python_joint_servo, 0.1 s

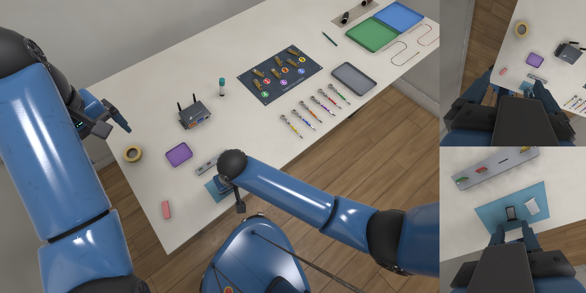R joints -10 -12 97 0 -85 34, 352 -169 832, 0 0 -100, -41 -91 0, 39. L joints -24 40 75 0 -114 24, 594 -17 1100, 0 0 -100, 0 -100 0, 94. Torso joints 818. Base. Camera 274 -39 1491, 28 -31 -91, -77 -64 -1
right.servo_j([-0.170, -0.206, 1.691, -0.001, -1.484, 0.592])
right.gripper.move(0.039)
left.servo_j([-0.426, 0.692, 1.304, 0.000, -1.997, 0.426])
left.gripper.move(0.094)
torso.move(0.818)
base.move(0.000, 0.000, 0.000)

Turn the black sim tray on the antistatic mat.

right.servo_j([-0.173, -0.200, 1.672, -0.001, -1.471, 0.595])
